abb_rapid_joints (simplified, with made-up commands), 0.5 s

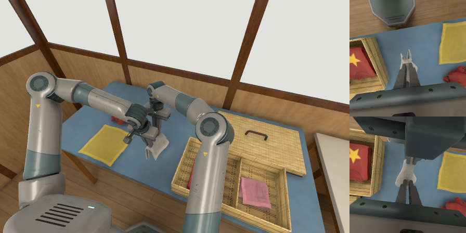R joints 120 -2 -112 72 -45 84 63, 575 99 973, -17 0 -98, 0 100 0, 9. L joints 129 29 -109 123 109 -74 87, 494 100 973, 17 0 -99, 0 100 0, 10. Torso joints 553. Base. Camera 117 -190 1658, 64 26 -72, 38 -92 1
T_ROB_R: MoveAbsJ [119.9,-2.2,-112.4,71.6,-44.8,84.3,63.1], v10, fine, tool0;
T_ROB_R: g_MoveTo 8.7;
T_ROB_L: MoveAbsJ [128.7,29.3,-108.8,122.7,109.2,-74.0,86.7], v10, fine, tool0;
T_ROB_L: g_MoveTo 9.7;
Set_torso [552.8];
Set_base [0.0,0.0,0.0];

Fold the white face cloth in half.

T_ROB_R: MoveAbsJ [116.8,-2.0,-114.2,74.8,-47.5,79.5,64.5], v100, fine, tool0;
T_ROB_R: g_MoveTo 4.8;
T_ROB_L: MoveAbsJ [124.8,28.6,-111.7,125.7,102.8,-70.4,90.9], v100, fine, tool0;
T_ROB_L: g_MoveTo 5.1;
Set_base [0.0,-0.1,0.0];
